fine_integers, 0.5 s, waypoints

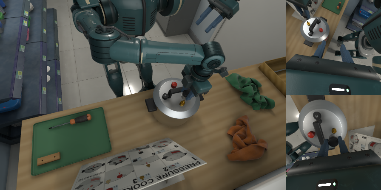R 519 -5 1061, 0 -1 -100, 98 -21 0, 30. L 333 183 1198, 0 -67 -74, -100 0 0, 48. Base. Camera 677 -347 1552, -41 31 -86, 51 86 7
51896,-527,106106,24379,19788,-117,3037,33270,18316,119773,17965,-17903,6849,4778,0,0,0

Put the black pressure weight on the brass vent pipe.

52459,-59,103706,24390,19861,-70,8,33269,18342,119765,17984,-17979,6860,4778,3,6,1
